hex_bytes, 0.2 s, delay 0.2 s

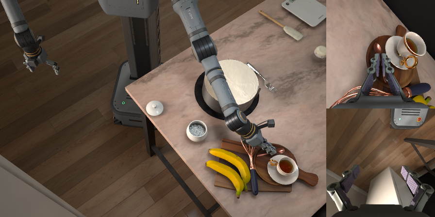R -544 1162 814, 0 100 0, 99 0 -14, 106. L 427 1196 447, 72 64 -27, -5 -34 -94, 5. Camera 1245, -1 88 47, 100 1 0

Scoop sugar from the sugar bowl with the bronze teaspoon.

800800800800800800000800800800800800800FFF
